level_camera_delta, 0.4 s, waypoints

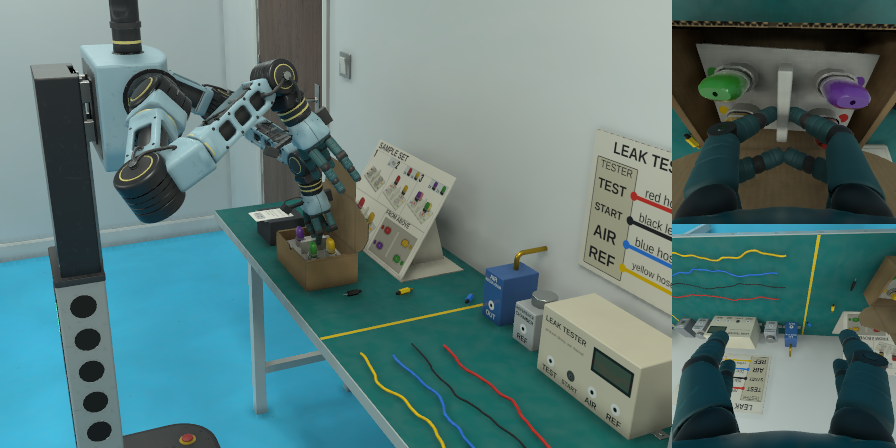R 0 429 1379, 50 86 12, -37 9 92, 112, tips 19 -66 131, 19 66 131, -19 66 131, -19 -66 131. L -31 737 1816, 20 97 10, -40 -1 91, 7, tips 18 11 131, 19 -13 130, -19 -7 108, -19 7 108. Base. Camera 831, 0 36 93, 100 -1 0

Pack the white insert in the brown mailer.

R500500500t500500500i500500500m500500500r500500500 L502543501500500500493t500490496i500511495m500502499r500498499 B500500500
